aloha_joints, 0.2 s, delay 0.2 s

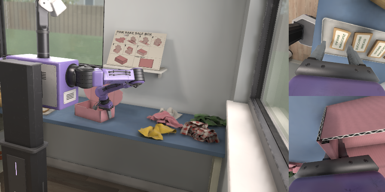R joints 93 46 60 117 -105 -76 115, 478 -178 24, 36 -8 -93, 17 99 -2, 13. L joints 90 84 73 130 -74 -92 -2, 371 313 75, 0 0 -100, 97 23 0, 69. Torso joints 759. Base. Camera -1034 -937 629, 92 31 -25, 33 -94 7
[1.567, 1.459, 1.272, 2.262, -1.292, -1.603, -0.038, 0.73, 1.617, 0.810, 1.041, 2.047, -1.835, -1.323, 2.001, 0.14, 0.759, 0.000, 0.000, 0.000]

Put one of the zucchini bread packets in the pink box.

[1.491, 1.398, 1.206, 2.167, -1.430, -1.444, -0.184, 0.73, 1.614, 0.792, 1.031, 2.042, -1.851, -1.349, 2.027, 0.09, 0.759, 0.000, 0.000, 0.000]
